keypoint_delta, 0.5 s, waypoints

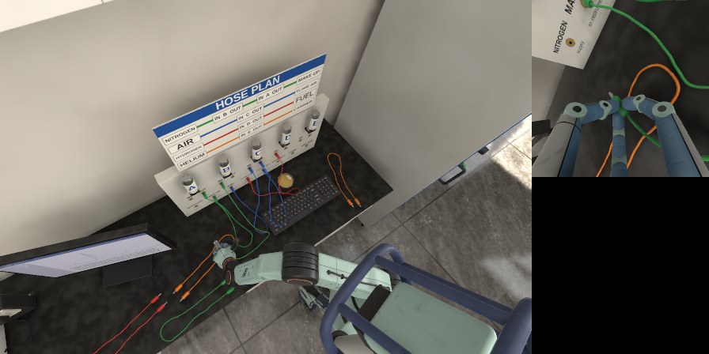R -210 1164 238, -45 66 60, 41 75 -53, 9, tips 0 -11 143, 13 4 144, -13 4 144. Base. Camera 1216, 1 89 46, 100 -1 0

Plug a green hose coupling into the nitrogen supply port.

R478443525509504501500490510t500502499i488497494m514497494 B500500500
